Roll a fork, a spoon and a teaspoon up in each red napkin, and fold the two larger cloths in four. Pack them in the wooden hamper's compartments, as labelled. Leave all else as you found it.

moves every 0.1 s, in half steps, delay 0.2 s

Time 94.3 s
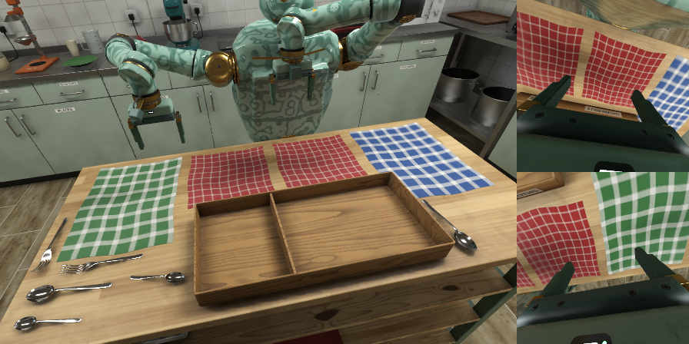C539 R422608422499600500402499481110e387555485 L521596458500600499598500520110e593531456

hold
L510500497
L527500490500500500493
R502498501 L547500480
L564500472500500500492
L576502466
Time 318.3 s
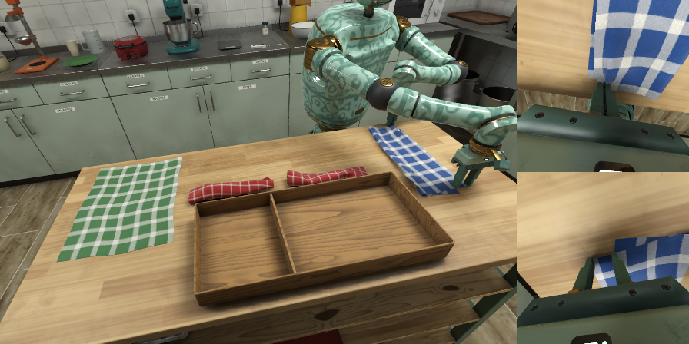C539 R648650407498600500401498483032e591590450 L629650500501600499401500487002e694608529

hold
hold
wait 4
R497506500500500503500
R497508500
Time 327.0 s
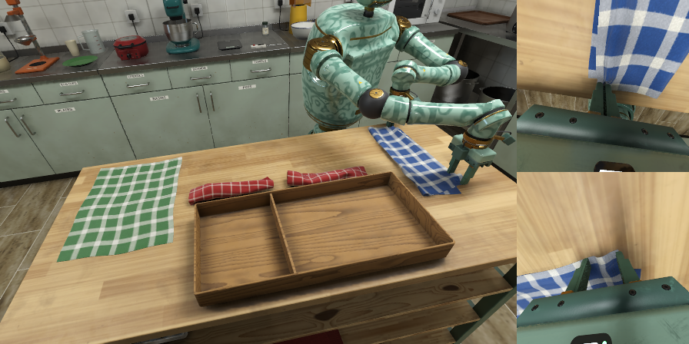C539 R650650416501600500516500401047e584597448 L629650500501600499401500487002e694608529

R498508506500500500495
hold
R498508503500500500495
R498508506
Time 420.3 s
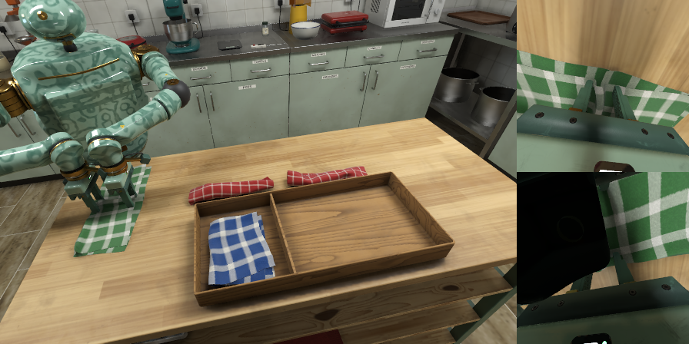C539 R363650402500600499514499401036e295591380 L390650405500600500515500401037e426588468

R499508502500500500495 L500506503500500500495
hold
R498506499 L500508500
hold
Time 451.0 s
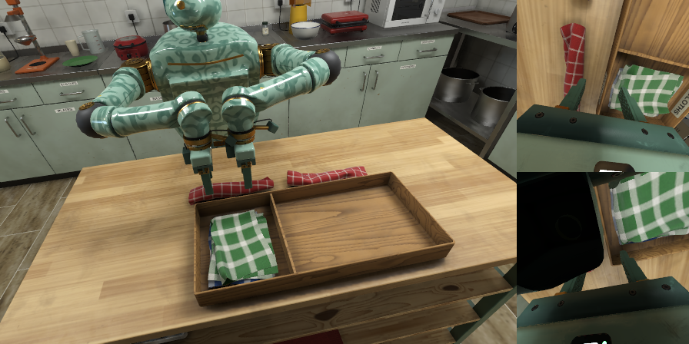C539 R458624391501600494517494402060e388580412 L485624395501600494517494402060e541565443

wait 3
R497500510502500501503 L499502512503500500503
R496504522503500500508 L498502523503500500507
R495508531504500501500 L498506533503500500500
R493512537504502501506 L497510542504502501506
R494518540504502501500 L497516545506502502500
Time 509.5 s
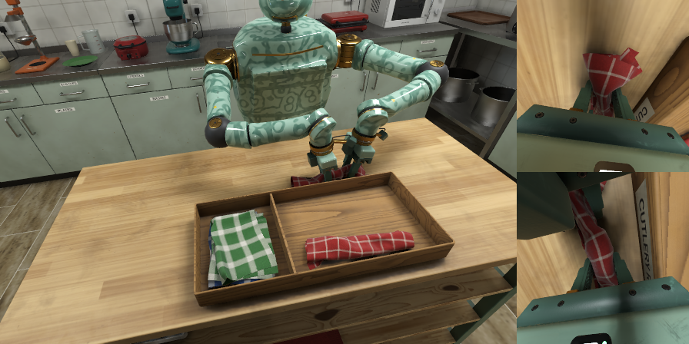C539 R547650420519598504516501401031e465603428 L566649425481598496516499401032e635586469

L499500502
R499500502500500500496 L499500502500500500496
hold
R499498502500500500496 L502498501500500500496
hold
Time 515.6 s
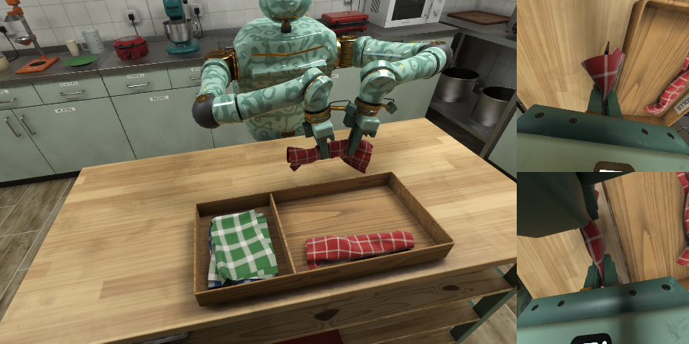C539 R542622415520598497506496400007e460584424 L561621417482598493507494400007e629570464

hold
hold
hold
hold
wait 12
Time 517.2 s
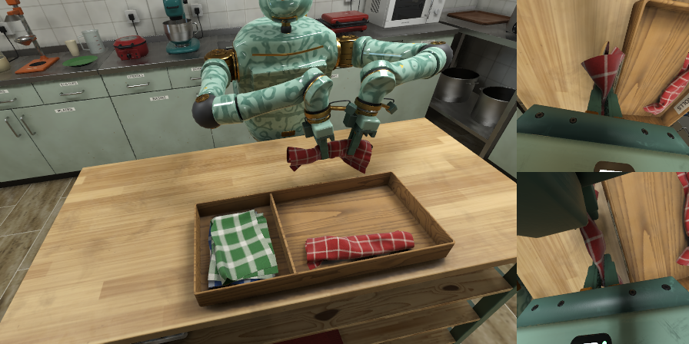C539 R542622415520598497506496400007e460584424 L561621417482598493507494400007e629570464

hold
hold
hold
hold
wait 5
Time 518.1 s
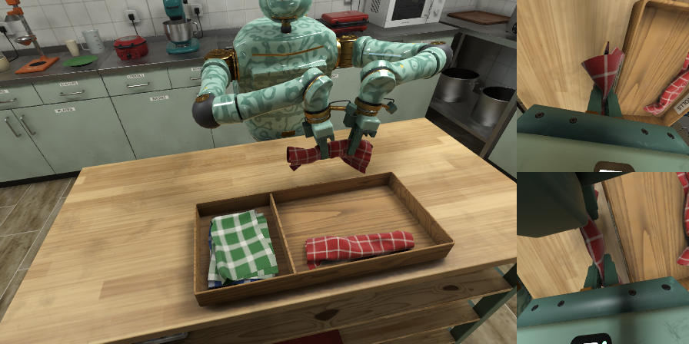C539 R542622415520598497506496400007e460584424 L561621417482598493507494400007e629570464

hold
hold
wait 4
R498496489497502500500 L499500494498504499500
R498496479 L500500483
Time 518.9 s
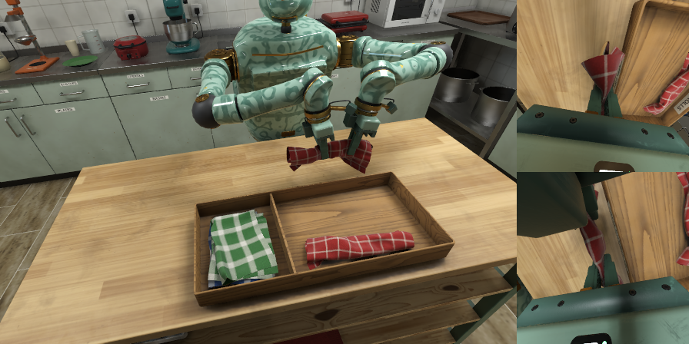C539 R542622415520598497506496400007e460584424 L561621417482598493507494400007e629570464

R499496467496502499500 L500500473497502498500
R499498457494502498500e504510501 L500500466
R497496453494502498500e507510500 L499498460496502499500
R497498453494502501500 L499500457494502498500
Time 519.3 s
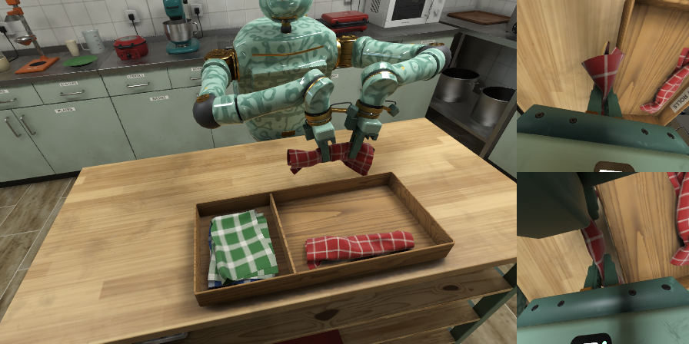C539 R542621410520598495506494400007e461584424 L561621412483598492507493400007e627571463

R497496453493502500500 L498500459492502497500
R497496456494502498500 L498500462494502498500
R496498460494500498500 L497500466494502498500
R496498465493500500500 L498500469494502498500
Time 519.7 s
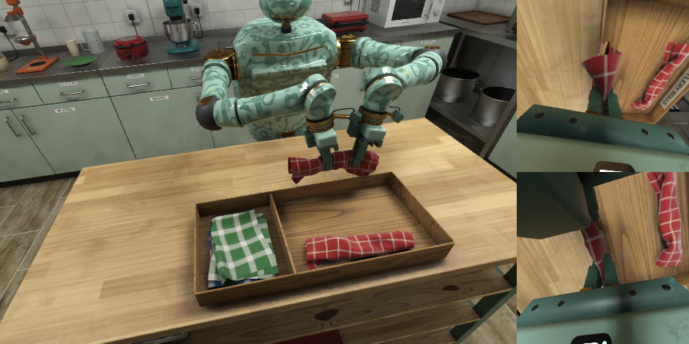C539 R541622400521597492506490401007e462586424 L561621402483598488507489401007e623572460

R495500466493502500500 L497502473493502500500
R494506471491502499500 L495508476491502499500
R493518475491502499500 L494520481492502497500
R494530478491502499500 L494530484492502497500
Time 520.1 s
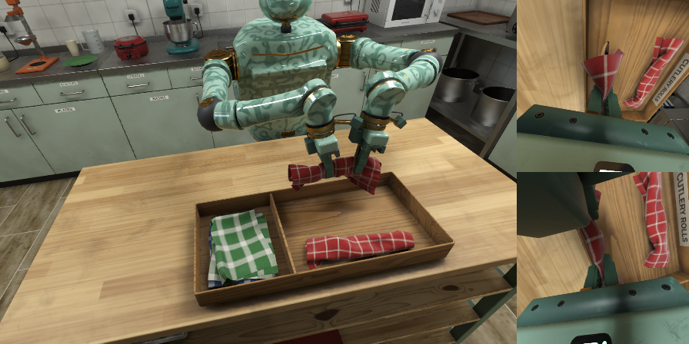C539 R541622393521597488506486401007e463587425 L561621395484597484507485401007e619573457

R494538481493502500500 L494540484492502497500
R494542481494502498500 L495544486494502498500
R495542479492502497500 L495544486493502500500
R498538479491502499500 L497540483491502499500
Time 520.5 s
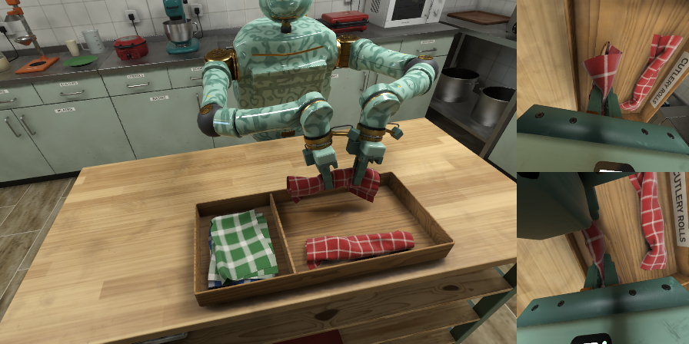C539 R540630389522596483506481402007e462592425 L559629391485597479507480402007e617577456

R499536477491500499500 L500538483491502499500
R499534477491500499500 L500538483491504499500
R502530474490502497500 L501534478490502497500
R503526472490502497500 L502528477490502497500
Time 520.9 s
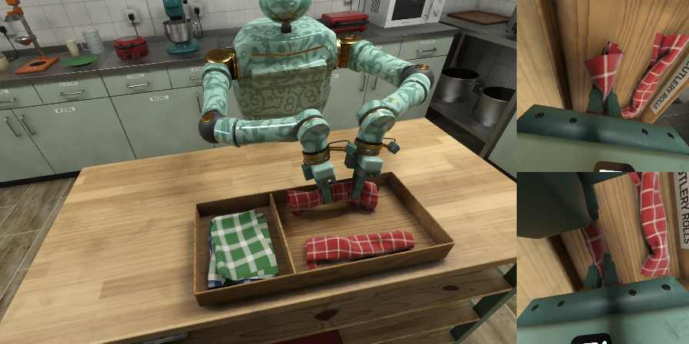C539 R540639384524595478506476403007e462598426 L559638387486595473506474404007e616584455

R504520471490502497500 L503522475491502499500
R505514469491502499500 L504516474492502497500
R504508474493502500500 L502512480494502498500e491502496
R501502481494500498500 L502506487494502498500
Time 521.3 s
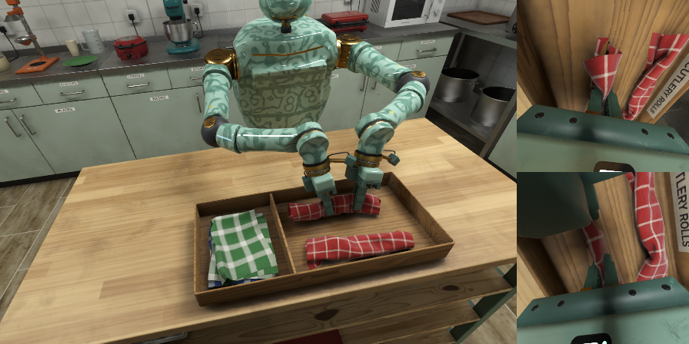C539 R540645379525593471505469405007e463602428 L560643381487594467506468406007e614588455

R501498488 L502502494
hold
hold
hold
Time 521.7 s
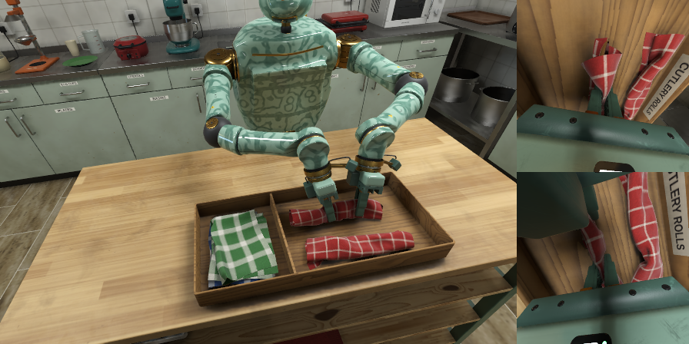C539 R541646375525592469505466406007e464603428 L561645377488593464506465407007e612589454

hold
hold
hold
hold
R498496499500502500500
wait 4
R499498502500500500500 L499498502500500500500
hold
R500498500
hold
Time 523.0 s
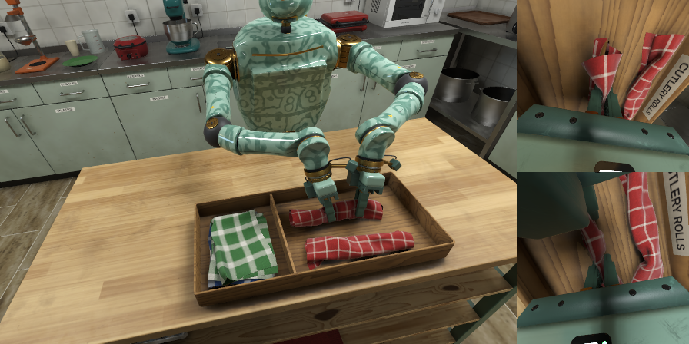C539 R541646375525592469505467406007e464603428 L561645377488593464506465407007e612589454

R499498502500500500500 L499498502500500500500
hold
hold
hold
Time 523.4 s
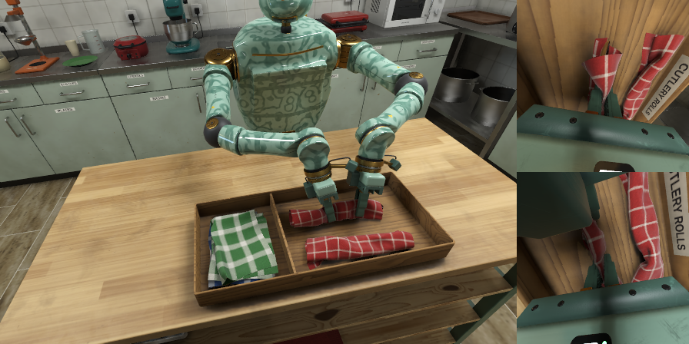C539 R541646375525592469506467406007e464603428 L561645377488593464507465407006e612589454

R500496500502502501505 L500498503501504498500
R501494498503502500512 L499498504503506500513
R503494500504502501500 L499498504504504501500
R500496503504500501510 L500498503504500501510
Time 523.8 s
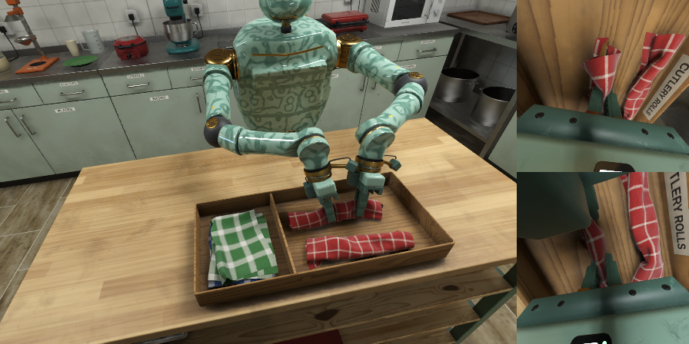C539 R541646375525592470505467406019e464603428 L561645377488593465506466406007e612589454

R499496502504500501500 L502498501504500501500
R499498502504500501509 L499498502504500501509
R500498503504500501500 L499498502504500501500
R500498503504500501500 L499496502504500501500
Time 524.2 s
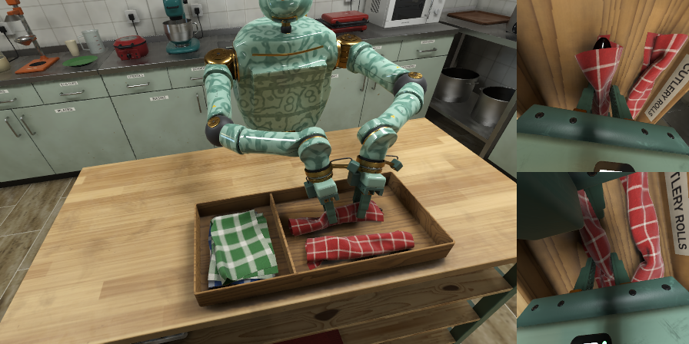C539 R541645375524593473505471404038e466602428 L561645378487594469505469405037e611589454

hold
R500498503
hold
hold
hold
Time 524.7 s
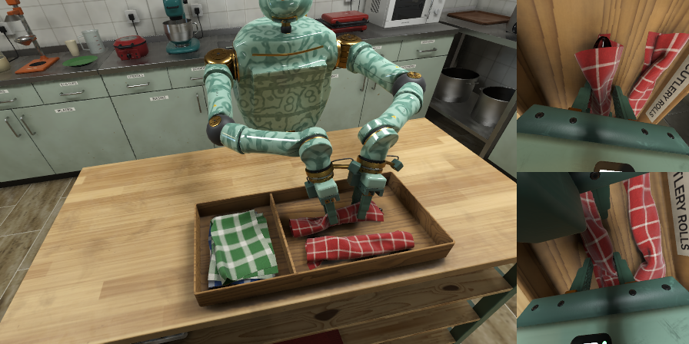C539 R541645376524594475505473404038e467601428 L560644378486595471505471404038e610588453

hold
R499490504502500501503 L500494503502500501503
R499482509504500501507 L501488506503500502507
R499472512506498502500 L501480506504498501500
R496466512506498502500 L500474507504498501500
R498458513504500501500 L499468509504500501500
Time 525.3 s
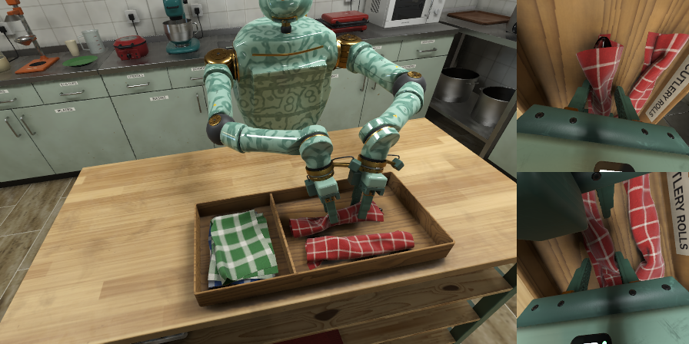C539 R541644376524594476505475403045e467600427 L561643378486595472505473404045e610588453

R498456513504500501500 L499466512
R495456514504498505500 L497466510503500500500
R492460519503498507505 L499472509504500501497
R488462521501498508500 L501482506503498502500
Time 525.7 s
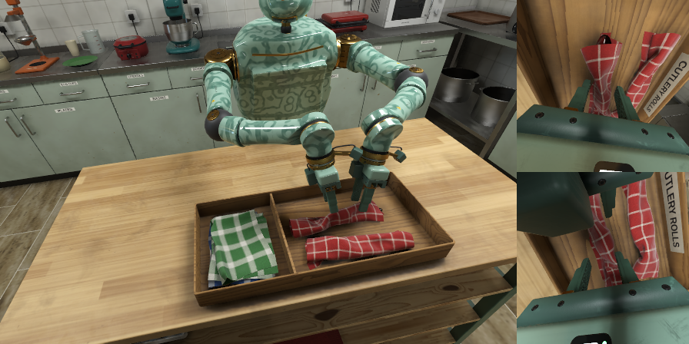C539 R540635379523595480506478403045e467596426 L561637380486596475506475403045e611584453

R483464520503498510505 L505492504502496504500
R481464523503498510500 L512496504504494505500
R478464524503496510503 L518498506506494505496
R476468527503496510500 L524496505505496504500
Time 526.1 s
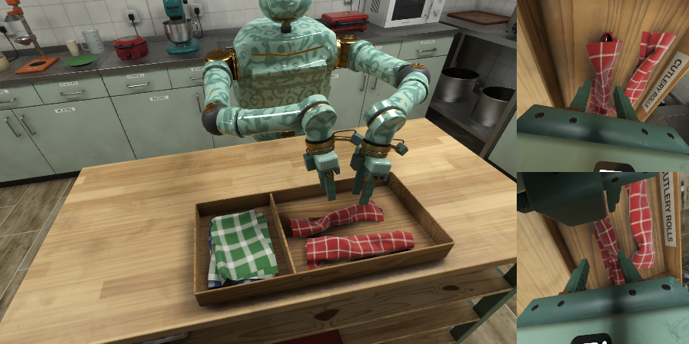C539 R538627383517597482509480402052e466590425 L561633381484596477508478403042e612582453

R472470529503498510500 L528496505504496505496
R468468531502498511500 L534498507504494505500
R467470533503496510504 L540498509505494504500
R468476531503498510500 L540498509505496504500
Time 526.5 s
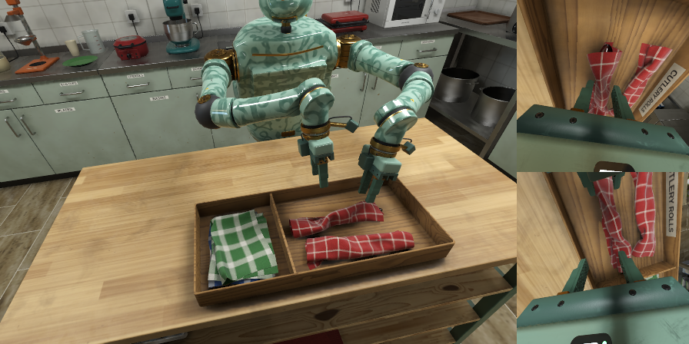C539 R532620388511598484512483402055e462584424 L566633382482596480513482402034e615582455

R467480528503498510500 L537498507502496504496
R475484524503498507500 L531500505502496504500
R482490519502500504500 L522500504
R490494510 L512498501
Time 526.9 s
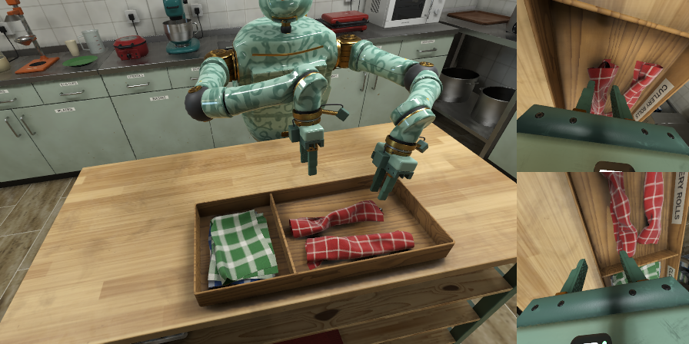C539 R525614395504599485515485402059e456577424 L575633384479596482517485403030e620583458

R495498504502500501500
hold
hold
L506502502502500497495
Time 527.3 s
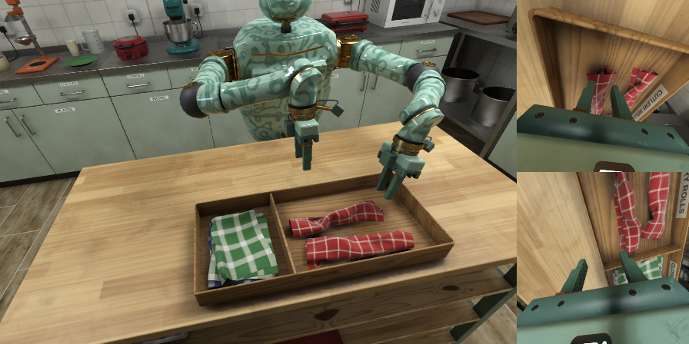C539 R523613397502599486515486402059e454575425 L578633384478596482518486403030e622583459

L513508502504498495500
L520512502506498492496
L526518502507498487500
L524522500508498486496
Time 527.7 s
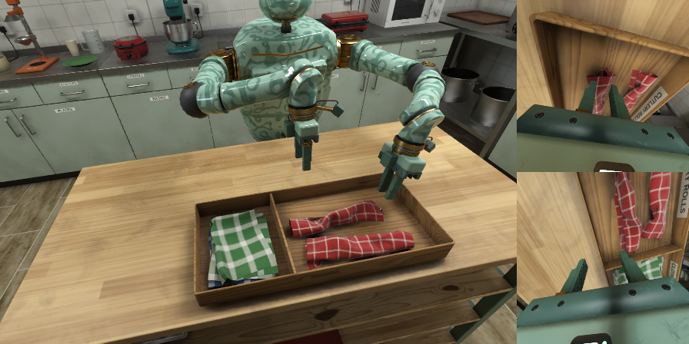C539 R523613397502599487515486402059e454575425 L579633384480597483518487403025e621583459

L520524502508498486500
L513526502504500491496
L504528501502500497500
L503528500500500500497
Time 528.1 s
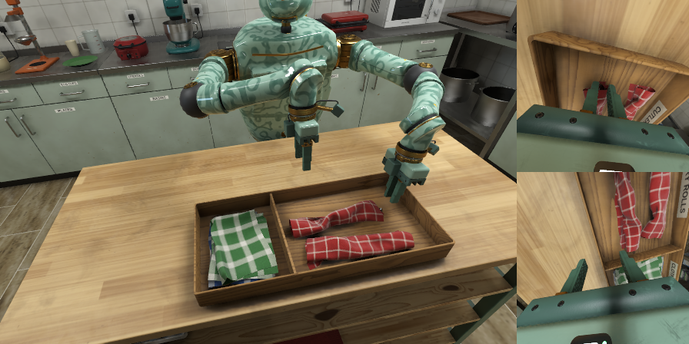C539 R523613397502599487515486402059e454575424 L584638384490599489519491402017e619583457

L503526500
L502522501500500500497
L499516502e498500499
L499506502500500500497e500496500
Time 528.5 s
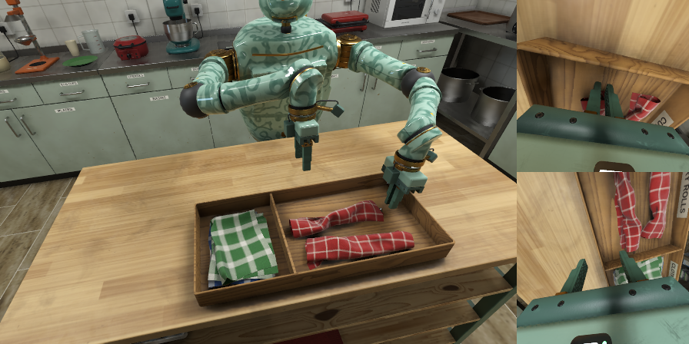C539 R523613397502599487515486402059e454575424 L585645384491599490518492402009e618587457

hold
hold
hold
hold
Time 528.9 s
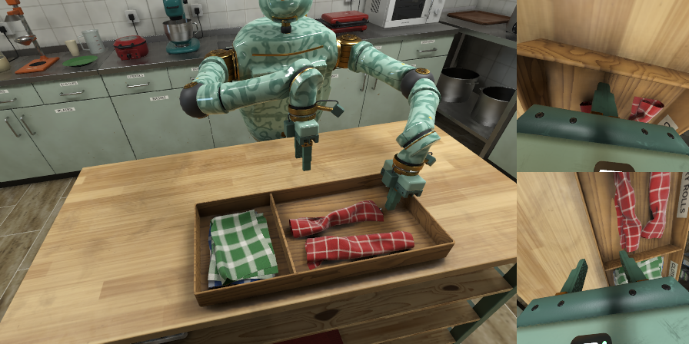C539 R523613397502599487515486402059e454575425 L585647384491599490518492402000e618587457

L496500499
L493498500
L491498499
L490498497
L488500499498498499500
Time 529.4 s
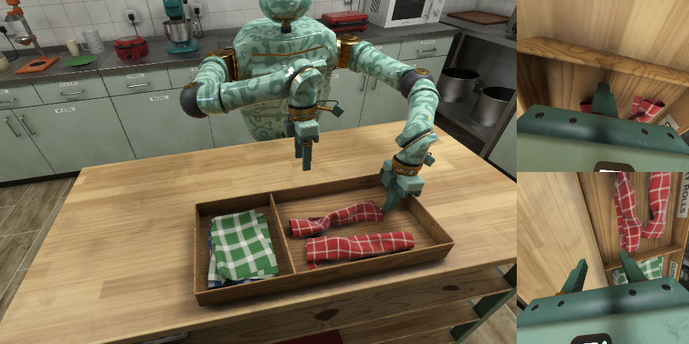C539 R523613397502599487515486402059e454575424 L584647384491599490518492402000e617587456

L488500499
L488498499
L488498499
L488498499
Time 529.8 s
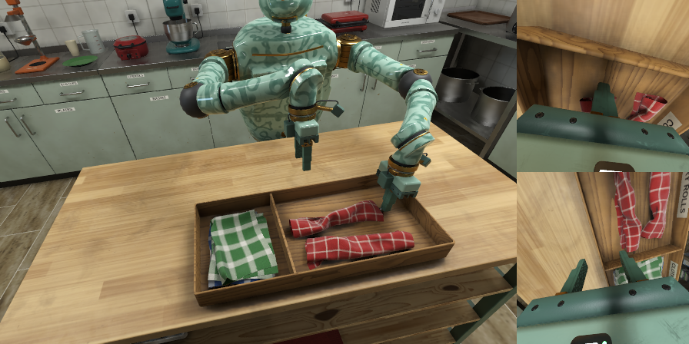C539 R523613397502599487515486402059e454575424 L582647383492599490519491402000e616587456

L490498497
L490498497
L488498499
L488500499
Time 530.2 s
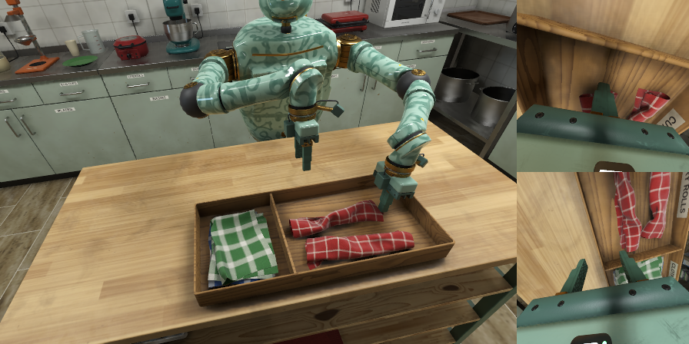C539 R523613397502599487515486402059e454575424 L580647383492599490519491402000e614587455

L490500497
L491498499
L494498501
hold
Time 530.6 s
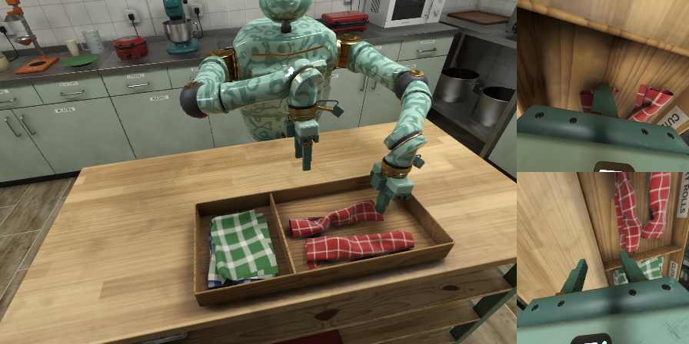C539 R523613397502599487515486402059e454575424 L577647382492599490519491402000e612587454

hold
R499498502500500500503 L502498501
R494498505 L510492503
R488498513500500500507 L518484506499502502510
R479498522502500501500 L523472509499502502507
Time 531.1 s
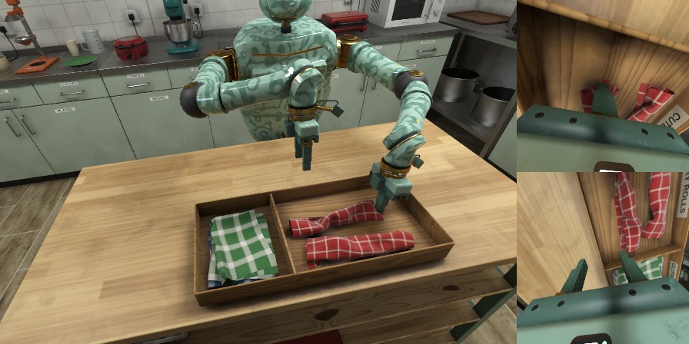C539 R523613397502599487515487402059e454575425 L577647382492599490519491402000e612587454

R473498527503500500505 L523462512500502500506
R466498530503500500500 L518448513
R462498532504500501504 L511436515500500500518
R463498535 L509432519
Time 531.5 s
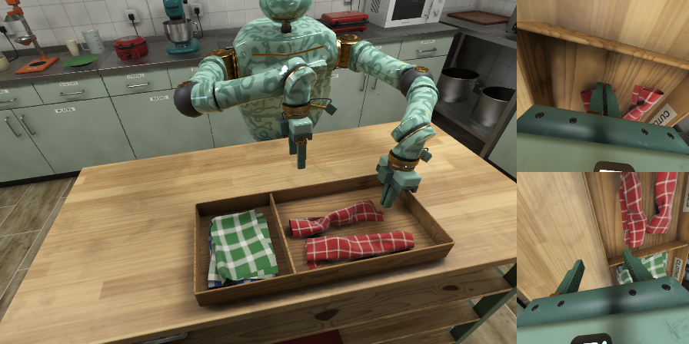C539 R519613401502599488515487402071e449575425 L582642384491599489518491402009e616585456

R463500535504500501505 L506434522500500500513
R463500535 L506444526502500497500
R464498533503500502505 L508454533504500495515
R464498533506498502500 L508460547502502494500
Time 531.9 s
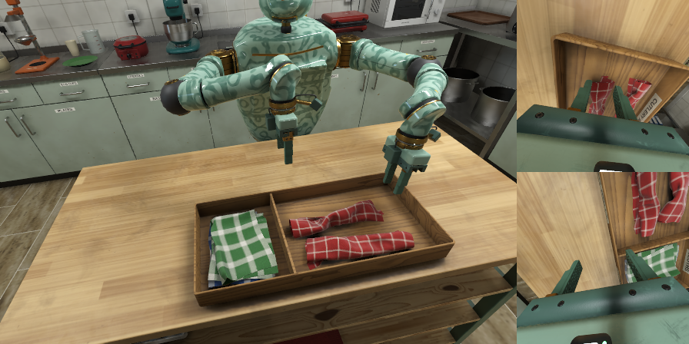C539 R510613408502599490515490402080e440574427 L584627387491599489518490402040e621577458

R463498535504498501505e465502514 L510464559503502492514e531464525
R463498535504500501500e465502514 L506468566503502492500
R463500535504500501505e467500515 L504472570505500494513
R464500533503500502500 L506480571505500494500
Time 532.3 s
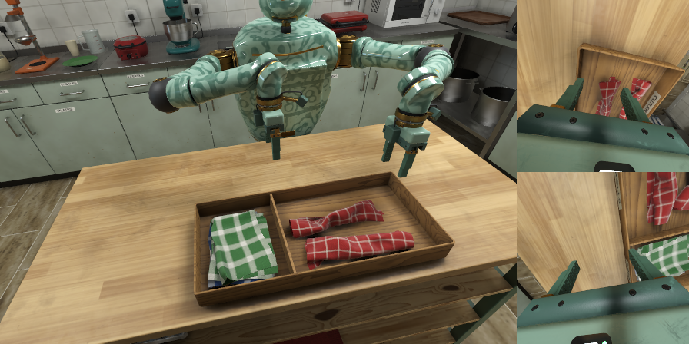C539 R502613415502600493516492402090e431573430 L585618397496599490517491402069e627570463

R464498533503500502504 L506486571505502494508
R463498535504500501500 L502492568507502497500
R463498535504500501505 L501494567507500500509
R464498533504500501500 L502496568507500500500
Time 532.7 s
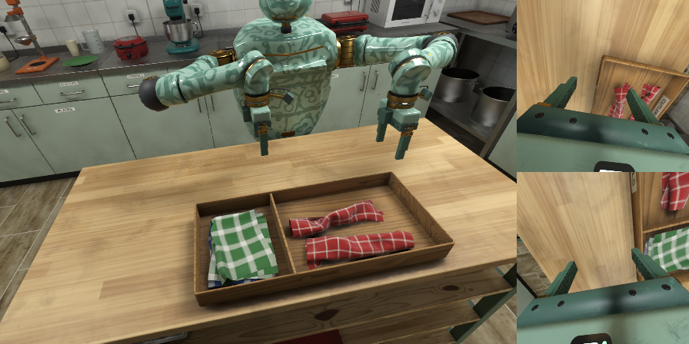C539 R494613422501600495516495401099e423573434 L586614412501600492516492402090e634565470

R464500533504500501504 L502496568507500500507
R465500531 L500496564506500502500
R470498528503500502500 L499498556506500502504
R478498521 L499500546
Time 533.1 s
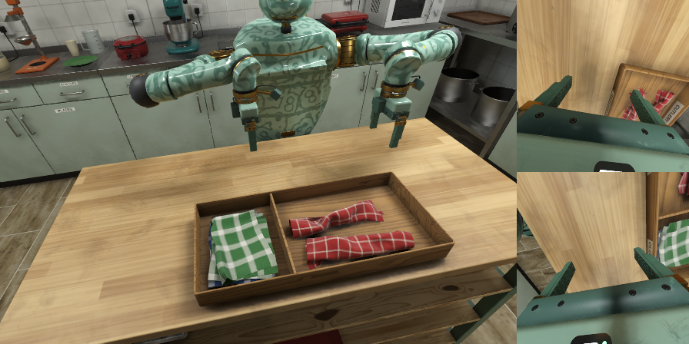C539 R486613430501600498516498401108e415572439 L587613426501600496515496401106e640563478

R484500516 L499500532504500501500
R491500509 L500500517
hold
hold
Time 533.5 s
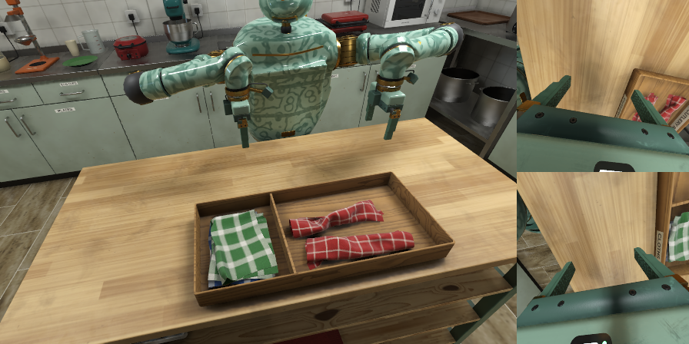C539 R481613435500600499516499401108e410572443 L587612436500600499515499401110e643562482

hold
hold
hold
hold
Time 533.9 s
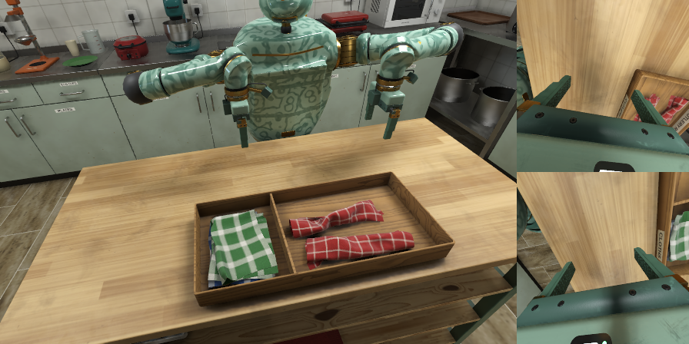C539 R480613435500600499516499401108e410572443 L587613437499600500515500401110e643562483

hold
hold
hold
hold
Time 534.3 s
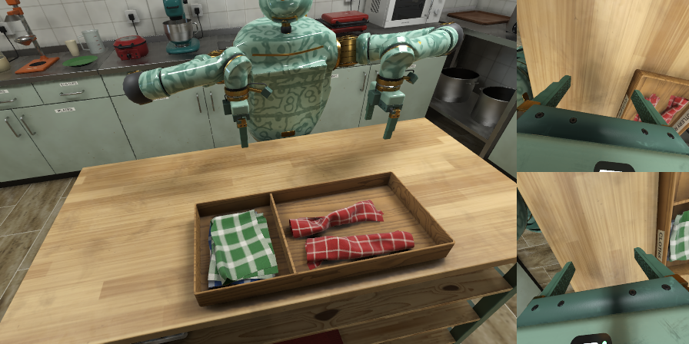C539 R480613435500600499516499401108e410572443 L587613437499600500515500401110e643562483

hold
hold
hold
hold
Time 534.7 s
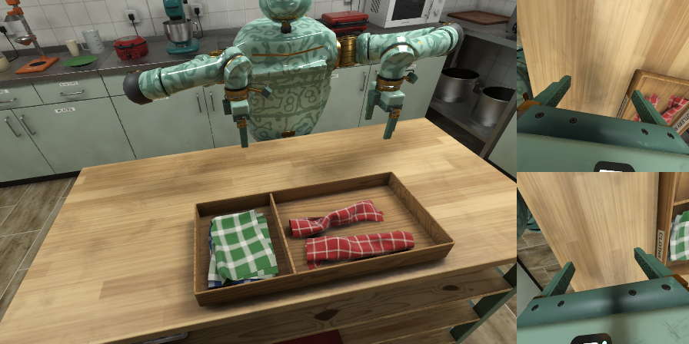C539 R480613435500600499516499401108e410572443 L587613437499600500515500401110e643562483

done
